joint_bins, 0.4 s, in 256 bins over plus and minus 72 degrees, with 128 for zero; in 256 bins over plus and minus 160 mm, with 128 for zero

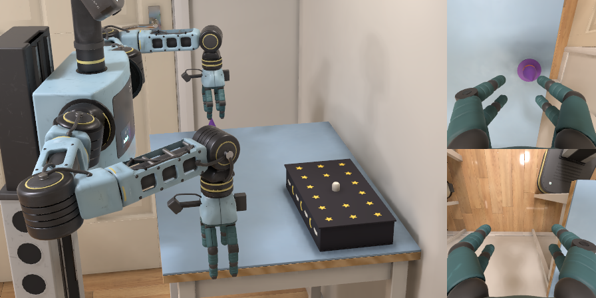R joints 79 90 -72 129 94 -95 -64, 353 -341 123, 0 0 -100, -22 97 0, 95, tips 19 -56 131, 19 55 131, -19 55 131, -19 -55 131. L joints 94 119 -92 118 89 -92 -78, 266 527 92, 1 0 -100, -23 97 0, 48, tips 18 32 131, 19 -32 131, -19 -32 131, -19 32 131. Torso joints 603. Base. Camera 474 -1552 861, -8 92 -39, 100 8 -3

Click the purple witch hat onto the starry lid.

128 128 128 128 128 128 128 216 128 128 128 128 128 128 128 128 128 128 128 128 127 129 126 126 127 131 125 110 128 128 128 128 128 128 128 128 128 128 128 128 128 128 128 128
